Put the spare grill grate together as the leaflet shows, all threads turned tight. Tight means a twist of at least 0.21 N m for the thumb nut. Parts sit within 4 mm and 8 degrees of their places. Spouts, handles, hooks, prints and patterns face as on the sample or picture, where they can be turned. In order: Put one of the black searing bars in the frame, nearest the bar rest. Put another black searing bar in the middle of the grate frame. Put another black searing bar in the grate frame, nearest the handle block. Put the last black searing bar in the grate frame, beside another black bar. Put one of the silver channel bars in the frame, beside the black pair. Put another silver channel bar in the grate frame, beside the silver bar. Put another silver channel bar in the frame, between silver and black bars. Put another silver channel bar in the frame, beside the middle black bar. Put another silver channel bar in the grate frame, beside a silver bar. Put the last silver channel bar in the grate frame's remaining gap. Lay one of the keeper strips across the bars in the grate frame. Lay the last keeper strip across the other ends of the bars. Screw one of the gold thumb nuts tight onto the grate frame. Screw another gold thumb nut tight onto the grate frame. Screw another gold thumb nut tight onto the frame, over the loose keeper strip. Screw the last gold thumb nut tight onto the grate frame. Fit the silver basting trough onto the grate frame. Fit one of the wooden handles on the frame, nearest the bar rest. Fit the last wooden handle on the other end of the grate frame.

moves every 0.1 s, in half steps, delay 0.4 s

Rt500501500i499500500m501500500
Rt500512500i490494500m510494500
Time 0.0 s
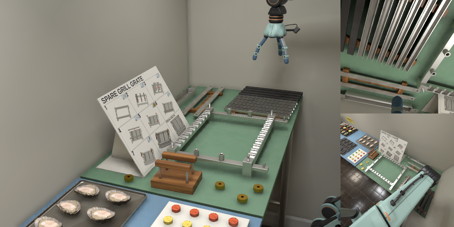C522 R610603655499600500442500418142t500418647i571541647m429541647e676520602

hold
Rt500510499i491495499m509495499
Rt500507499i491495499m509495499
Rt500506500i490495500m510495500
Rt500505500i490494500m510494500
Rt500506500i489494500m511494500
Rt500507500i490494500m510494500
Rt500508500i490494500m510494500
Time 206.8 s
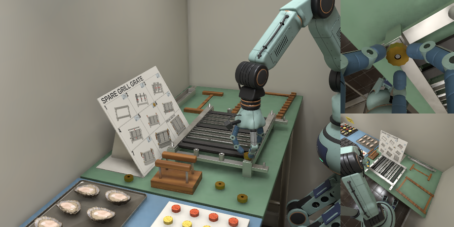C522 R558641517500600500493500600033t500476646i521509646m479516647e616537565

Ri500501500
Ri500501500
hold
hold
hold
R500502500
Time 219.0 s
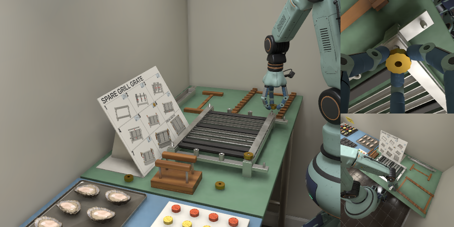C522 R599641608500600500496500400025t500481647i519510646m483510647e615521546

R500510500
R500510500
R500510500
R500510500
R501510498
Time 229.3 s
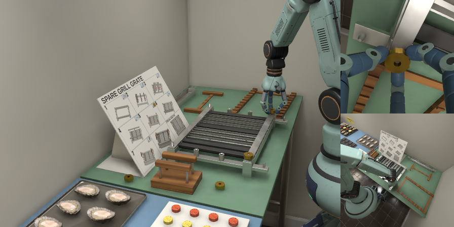C522 R599646608500600500429500570024t500480646i518509646m483510647e613522549

R500498500501612498500
R500498500501610498500
R500498500500610500500
R500498500500612500500
R499498502500610500500m516487490
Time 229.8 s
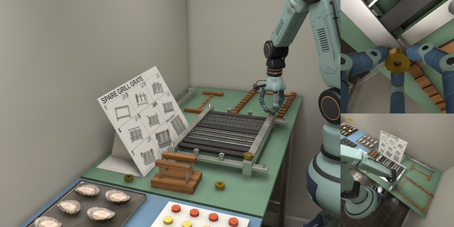C522 R599647608500600500525500597024t500480646i518509646m483510647e613522549

R500498500500612500500
R500498500500610500500
R500500500501610498500
R500498500501610498500
R500498500500610500500
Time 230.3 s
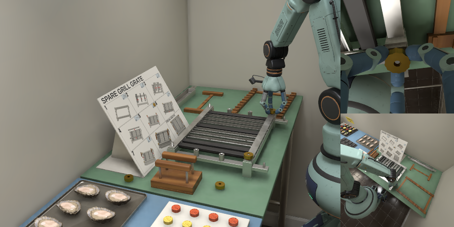C522 R599647608500600500596500527024t500480646i518510646m483510647e613522549

R500498500500610500500
R500498500500606500500
R500498500500566500500
R500498500500524500500
hold
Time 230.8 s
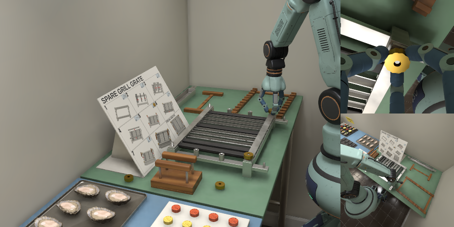C522 R599647608500600500572500431024t500480646i518510646m483510647e613522549

hold
hold
hold
hold
R500496500
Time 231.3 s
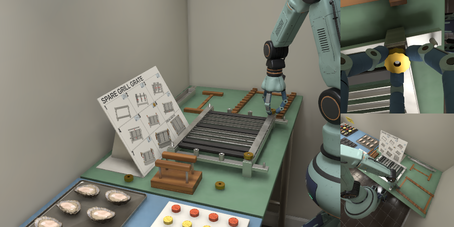C522 R599647608500600500540500408024t500480646i518510646m483510647e613522549

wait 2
Rt500511495i487494494m513491493
R500496500500492500500t500504499i495498498m505497498
R500496500500452500500t500499500i501500500m499500500
R500498500500412500500t500497500i503501500m497501500
R500498500500394500500t500496499i504501499m497502499
R500500500500390500500
R501500498500388500500t500498500m497502500
R501500498500390500500i501501500m498502500
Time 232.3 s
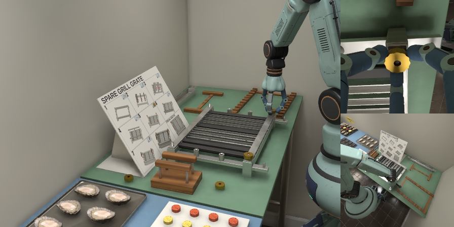C522 R599646608500600500569500427028t500478647i519511647m480510647e613522549

R500500500499388502500m499501500
R500500500499388502500t500499500
R500500500500388500500
R500500500500390500500
R500500500500388500500
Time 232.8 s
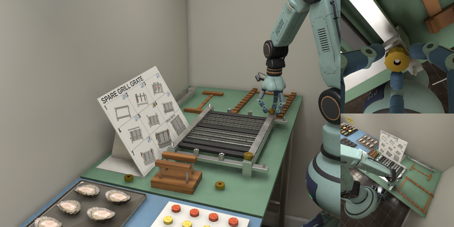C522 R599646608500600500598500522035t500475646i522512646m477513647e613522549

R500500500499388502500
R500500500499388502500
R500500500500390500500
R500500500500388500500
R500500500500388500500
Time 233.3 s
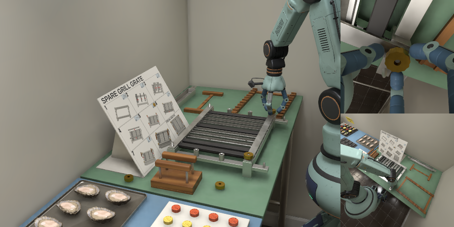C522 R599646608500600500529500596036t500474646i522512646m477513647e613522549

R500500500500390500500
R500500500500390500500
R500500500500388500500
R500500500500390500500
R500500500500390500500
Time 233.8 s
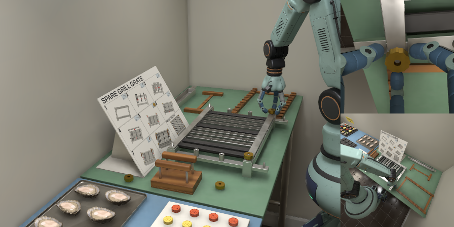C522 R599646608500600500432500573036t500474646i522512646m477513647e613522549

R500500500500388500500
R500500500500390500500
R500500500500388500500
R500500500500388500500
R500500500500388500500
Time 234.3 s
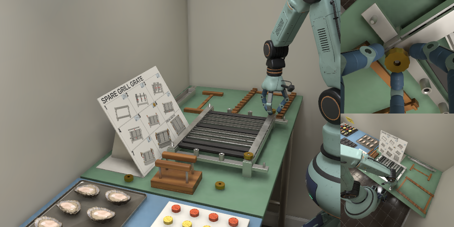C522 R599646608500600500402500478036t500474646i522512646m477513647e613522549

R500500500500388500500
R500500500500396500500
R500500500500434500500
hold
hold
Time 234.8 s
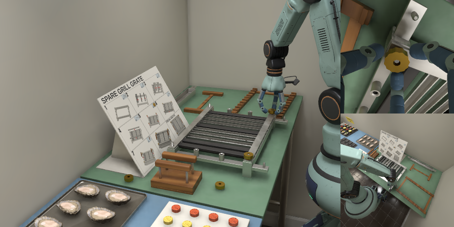C522 R599646608500600500470500405036t500474646i522512646m477513647e613522549

hold
hold
hold
R500502500
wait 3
Rt500504500i497499500m504498500
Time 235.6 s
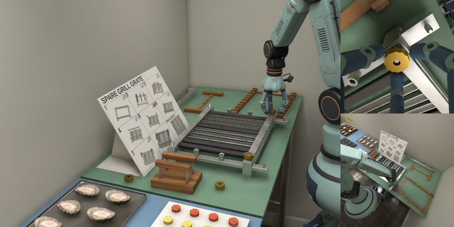C522 R599646608500600500499500400036t500474646i522512646m477513647e613522549

hold
Rt500504500i497498500m504498500
R500500500500502500500t500504500i497498500m504498500
Rt500502500i497498501m504498500
R500500500500508500500t500499500i497498501m500500499
R500500500500546500500t500504498i496498498m505497497
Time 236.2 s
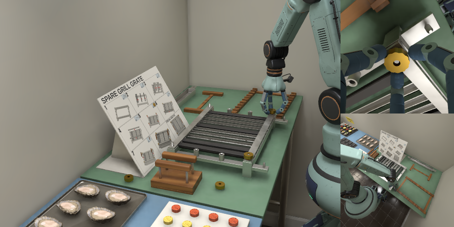C522 R599646608500600500498500400029t500477646i520511646m481511647e613522549

R500502500500588500500t500510496i490495494m512493494
R500502500500608500500t500514494i485492491m516490492
R500500500498612499500t500511495i487494493m514491493
R500500500498612499500t500512495i485493492m514489492
R500500500500612500500t500513494i484492491m516488491
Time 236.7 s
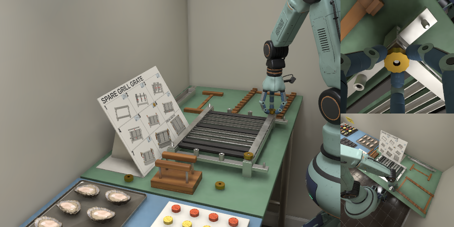C522 R599647608500600500465500406025t500479646i518509646m483511646e613522549

R500500500500612500500
R500500500500610500500
R500500500501612498500
R500500500501610498500
R500500500500610500500
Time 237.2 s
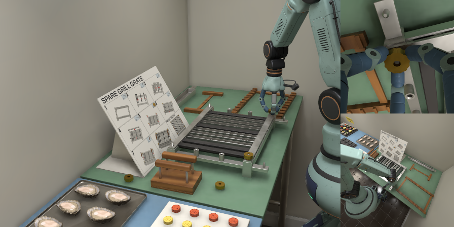C522 R599647608500600500401500483023t500480646i517509646m483510646e613522549

R500500500500610500500
R500498500500610500500
R501498498500610500500
R501500498500612500500i483493491m515488491
R500500500500612500500
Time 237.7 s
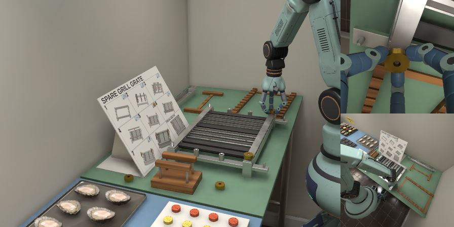C522 R599647608500600500436500577023t500480646i517509646m483510646e613522549

R500498500500610500500
R501500498500610500500
R501500498500610500500
R500498500501610498500
R500500500501610498500
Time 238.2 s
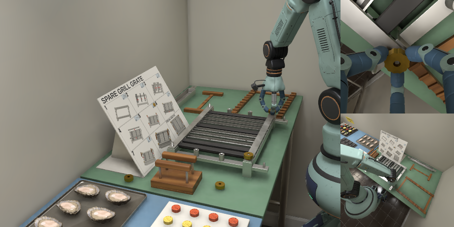C522 R599647608500600500535500594023t500480646i517510646m483510646e613522550

R500500500500610500500
R500498500500610500500
R500500500501610498500
R498500499501610498500
R500498500501610498500
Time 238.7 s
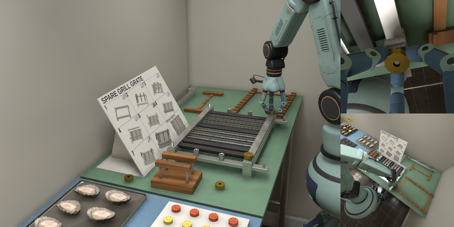C522 R599647608500600500598500517023t500480646i517510646m483510646e613522550

R500500500500612500500
R500500500500602500500
R500498500501562498500
R500498500501522498500
hold
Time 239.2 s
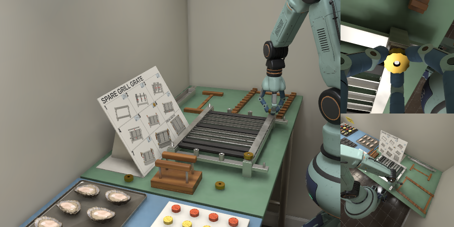C522 R599647608500600500564500423023t500480646i517510645m483510646e613522550

hold
hold
hold
hold
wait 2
Rt500507497i492496496m508494496
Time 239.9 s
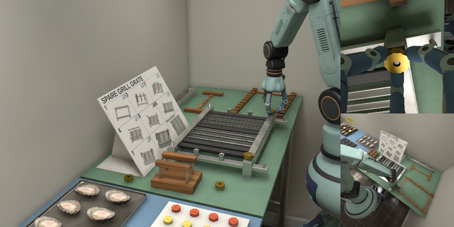C522 R599647608500600500541500409023t500480646i517510645m483510646e613522549

R500498500500492500500t500499500i499500500m501500500
R500498500500452500500t500498500i502501500m498501500
R500498500500412500500t500497500i503502500m497502500
R500500500499394502500
R500500500499388502500
R500500500500388500500t500499500i502500500m499501500
R500500500500390500500t500498500i502500500m499501500
R500500500500388500500m499501500
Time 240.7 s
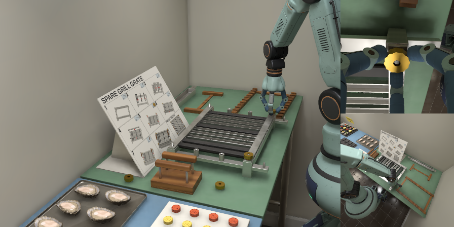C522 R599646608500600500576500435030t500477646i519512646m480511646e613522549

R500500500499388502500i501501500
R500500500499390502500t500499501i501501501
R500500500500390500500
R500500500500388500500m499500500
R500500500500388500500
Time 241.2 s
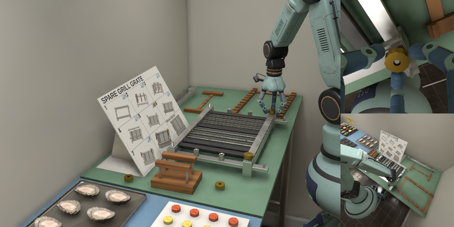C522 R599647608500600500594500534034t500475646i522512646m478513646e613522549

R500500500499388502500
R500500500499390502500
R500500500500390500500
R500500500500390500500
R500500500500388500500
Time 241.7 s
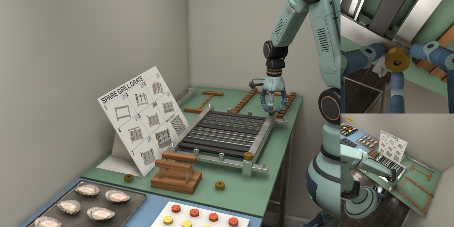C522 R599647608500600500518500598036t500474647i523513647m477513646e613522549

R500500500500390500500
R500500500500388500500
R500500500500390500500
R500500500500392500500
R500500500500390500500
